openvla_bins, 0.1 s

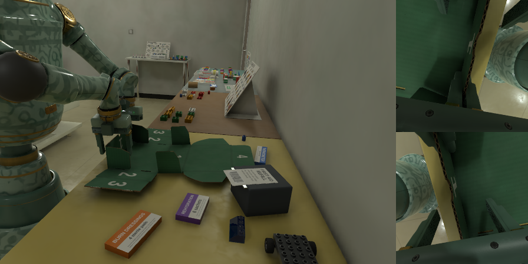R -266 61 878, 0 89 45, 100 4 -7, 80. L -258 28 974, -3 98 18, -100 -4 9, 3. Base. Camera 1176, 5 -94 -33

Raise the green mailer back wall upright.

127 132 129 128 128 128 105 128 128 128 128 128 128 0 128 128 128
